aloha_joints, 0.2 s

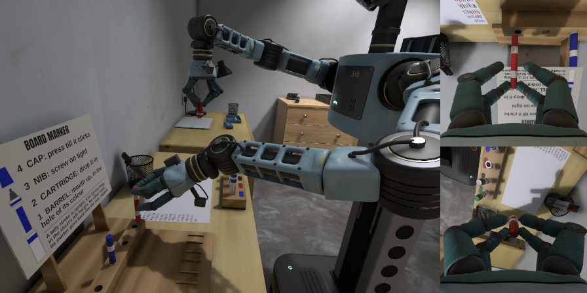R joints 103 0 -88 45 -82 101 -157, 568 -13 291, 0 0 -100, 92 38 0, 16, tips 19 -16 109, 19 16 109, -19 15 130, -19 -14 129. L joints 56 53 -72 93 15 -42 -22, 673 269 123, 87 0 -50, 0 100 0, 30, tips 19 23 131, 19 -23 131, -19 -11 128, -19 12 128. Torso joints 640. Base. Camera 490 722 415, 1 -94 -34, -100 -3 4
[0.971, 0.917, -1.252, 1.632, 0.257, -0.738, -0.392, 0.27, 0.019, 0.023, 0.131, 0.019, -0.023, 0.131, -0.019, -0.011, 0.128, -0.019, 0.012, 0.128, 1.805, 0.000, -1.539, 0.779, -1.429, 1.756, -2.736, 0.14, 0.019, -0.016, 0.109, 0.019, 0.016, 0.109, -0.019, 0.015, 0.130, -0.019, -0.014, 0.129, 0.640, 0.000, 0.000, 0.000]

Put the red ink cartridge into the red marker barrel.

[0.964, 0.960, -1.246, 1.848, 0.227, -0.906, -0.333, 0.27, 0.019, 0.024, 0.131, 0.019, -0.023, 0.131, -0.019, 0.003, 0.122, -0.019, -0.002, 0.122, 1.805, 0.002, -1.539, 0.783, -1.429, 1.756, -2.734, 0.14, 0.019, -0.016, 0.109, 0.019, 0.016, 0.109, -0.019, 0.000, 0.123, -0.019, 0.000, 0.122, 0.640, 0.000, 0.000, 0.000]
